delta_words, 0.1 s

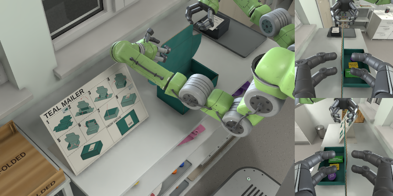R 199 1075 1338, -60 50 -62, -72 -1 69, 32, tips 18 -24 130, 18 23 130, -18 24 130, -18 -24 130. L 55 1075 1190, 60 50 63, 72 1 -69, 28, tips 18 22 130, 18 -22 130, -18 -22 130, -18 22 130. Base. Camera 1370, 0 76 65, 100 0 0

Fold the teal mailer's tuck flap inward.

R left 13 down 10 near 13 tipaway 0 close 13t500509500i500497500m500493500r500505500 L right 13 down 11 away 12 tipaway 0 close 11t500492500i500504500m500504500r500496500 B500500500
